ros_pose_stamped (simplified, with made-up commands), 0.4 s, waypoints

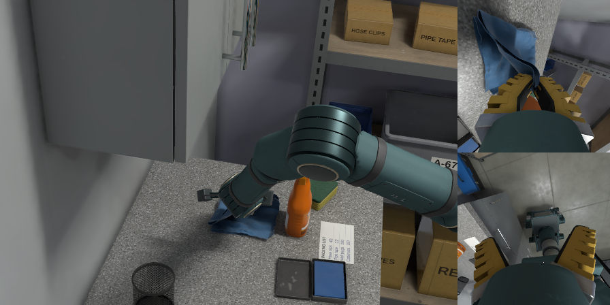R 459 75 248, 0 0 -100, 0 -100 0, 87. L 238 659 100, 78 11 -61, 61 9 79, 1. Camera -905 384 1058, 78 22 -59, 31 -95 5
right_pose: {position: {x: 0.4587, y: 0.0750, z: 0.2483}, orientation: {x: 1.000, y: 0.000, z: 0.000, w: 0.000}}
right_gripper: {position: 0.0870}
left_pose: {position: {x: 0.2380, y: 0.6586, z: 0.0999}, orientation: {x: 0.588, y: 0.679, z: 0.331, w: 0.290}}
left_gripper: {position: 0.0010}

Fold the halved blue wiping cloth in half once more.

right_pose: {position: {x: 0.4587, y: 0.0749, z: 0.2483}, orientation: {x: 1.000, y: 0.000, z: 0.000, w: 0.000}}
left_pose: {position: {x: 0.2351, y: 0.6514, z: 0.0944}, orientation: {x: 0.573, y: 0.688, z: 0.338, w: 0.290}}
left_gripper: {position: 0.0013}
